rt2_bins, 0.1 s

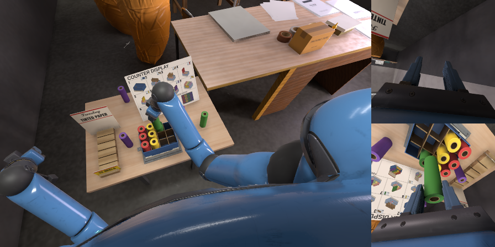R 529 -23 1139, 30 22 -93, -65 76 -3, 40. L 475 459 1189, 68 41 -60, -52 86 0, 47. Base. Camera 94 -22 1755, 48 -17 -86, -34 -94 0

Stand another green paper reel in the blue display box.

0 121 122 116 132 127 132 172 128 128 128 128 128 128 128 128 128 128
